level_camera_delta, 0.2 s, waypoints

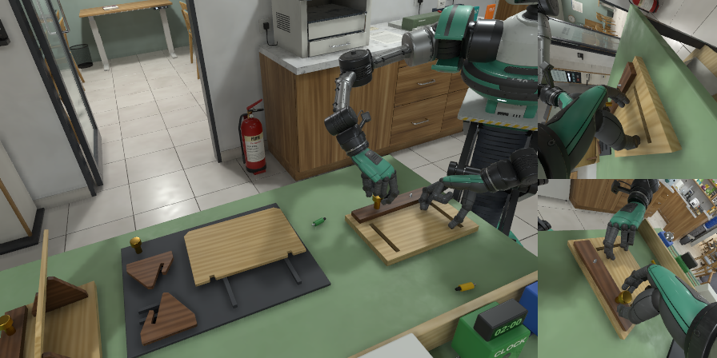R 236 591 780, 0 100 0, 78 0 -62, 30, tips 15 24 124, 23 69 126, 7 69 125, -10 40 66, -21 39 60. L 384 630 736, -52 81 -27, 53 6 -85, 68, tips 13 -7 124, 22 -90 125, 7 -89 125, -10 -40 65, -21 -39 59. Base. Camera 665, -4 55 83, 100 8 0

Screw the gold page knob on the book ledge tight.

R500500498500458500491t500504500i500494500m500495500r500500500l499500499 L501507499499500498501t502501500i502502501m500500500r500500500l500500500 B500500500
